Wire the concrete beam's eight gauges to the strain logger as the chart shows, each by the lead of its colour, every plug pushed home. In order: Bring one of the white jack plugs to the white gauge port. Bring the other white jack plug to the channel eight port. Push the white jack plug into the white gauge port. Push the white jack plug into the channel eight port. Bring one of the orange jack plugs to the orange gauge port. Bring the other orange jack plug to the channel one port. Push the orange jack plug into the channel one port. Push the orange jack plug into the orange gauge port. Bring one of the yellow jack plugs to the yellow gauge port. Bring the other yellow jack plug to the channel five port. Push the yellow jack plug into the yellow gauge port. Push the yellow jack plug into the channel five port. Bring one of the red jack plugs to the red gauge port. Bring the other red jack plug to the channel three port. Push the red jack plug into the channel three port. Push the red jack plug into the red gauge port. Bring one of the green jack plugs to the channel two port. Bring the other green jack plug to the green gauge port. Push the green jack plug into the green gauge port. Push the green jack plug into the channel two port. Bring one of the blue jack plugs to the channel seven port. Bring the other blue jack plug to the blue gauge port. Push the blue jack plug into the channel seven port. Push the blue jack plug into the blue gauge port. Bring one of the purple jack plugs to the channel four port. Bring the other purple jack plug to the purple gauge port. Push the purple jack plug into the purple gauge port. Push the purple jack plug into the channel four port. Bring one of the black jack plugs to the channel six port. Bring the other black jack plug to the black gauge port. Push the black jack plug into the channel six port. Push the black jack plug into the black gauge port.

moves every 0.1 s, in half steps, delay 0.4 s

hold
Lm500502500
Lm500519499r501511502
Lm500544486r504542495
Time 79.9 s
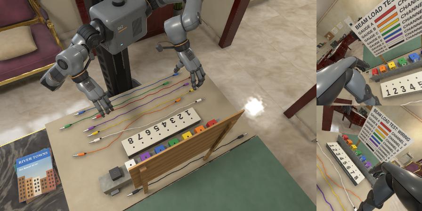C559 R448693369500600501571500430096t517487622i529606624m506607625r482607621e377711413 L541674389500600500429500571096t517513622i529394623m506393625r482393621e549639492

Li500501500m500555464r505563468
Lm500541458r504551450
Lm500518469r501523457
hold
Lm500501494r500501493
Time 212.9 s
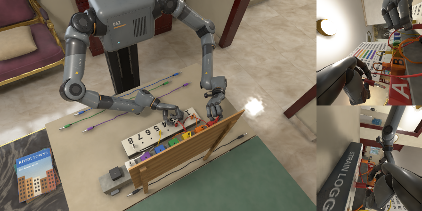C559 R538739370542542420590470532013t517526608i526567609m506544574r487540566e417685378 L581716358519535408567564538000t508464607i524447611m506454563r486456556e581697498

R515432435499508501500e505458486
R517436430500510500500e509460487
R517442427500510500500e512466489
R515456435499508501500e512472492
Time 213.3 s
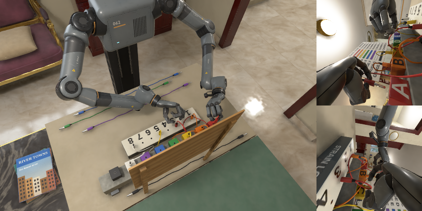C559 R538726363537542417592472527013t517526608i526567609m506544575r487541567e416677376 L581716358519535408567564538000t508464607i524447611m506454563r486456556e581697498

R513468450
R511480464500504500500
R506490478
hold
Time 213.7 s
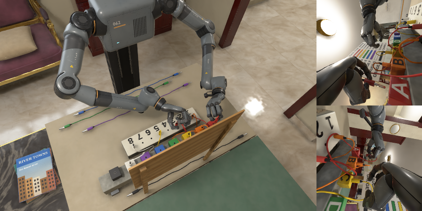C559 R542714347531542415594473521013t517526608i526567609m506544575r487541567e419669373 L581716358519535408567564538000t508464607i524447611m506454563r486456556e581697498

hold
hold
hold
L500500503
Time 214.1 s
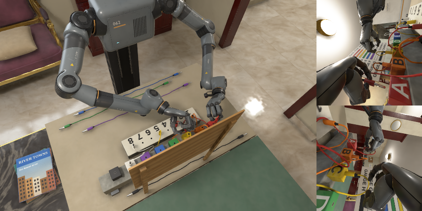C559 R543711342530542414594473520013t517526608i526567609m506544575r487541567e420668373 L581716358519535408567564538000t508464607i524447611m506454563r486456556e581697498

L500500506503500500500
L499500507506500500500
L499498507504500501500
hold
L500500503503500500500
hold
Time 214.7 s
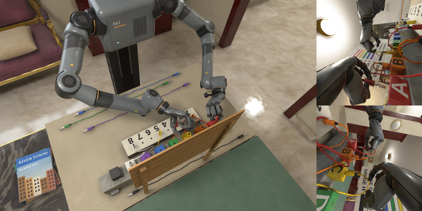C559 R543711342530542414594473520013t517526608i526567609m506544575r487541567e420668373 L581716359519536409567563539000t508464607i524447611m506454563r486456556e582696499

L500500500500500500500
hold
hold
L500502500
